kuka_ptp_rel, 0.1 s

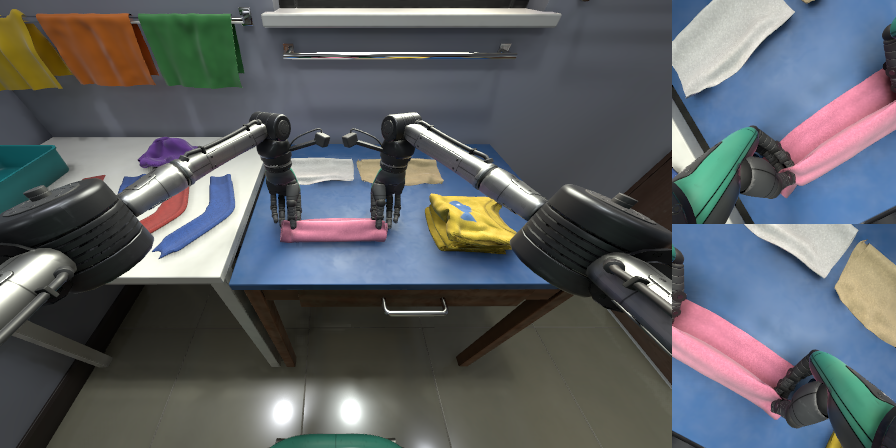R joints 88 14 -71 46 75 -95 31, 595 -103 782, -71 6 -71, 71 1 -71, 4, tips 16 32 125, 22 50 125, 9 51 126, -13 47 122, -28 49 110. L joints 90 15 -76 47 80 -94 33, 594 103 784, -70 -6 -71, -71 -1 71, 2, tips 16 -38 125, 23 -55 126, 4 -55 125, -13 -49 122, -28 -51 109. Torso joints 164. Base. Head 0 33. Camera 188 0 1205, 69 0 -72, 0 -100 0

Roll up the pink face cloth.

R: PTP_REL {A1 -0.18, A2 0.59, A3 0.01, A4 1.23, A5 -0.54, A6 0.88, A7 0.36}
R: GRIP(0.0)
L: PTP_REL {A1 -0.05, A2 0.46, A3 -0.03, A4 0.99, A5 -0.55, A6 0.87, A7 0.46}
L: GRIP(0.0)
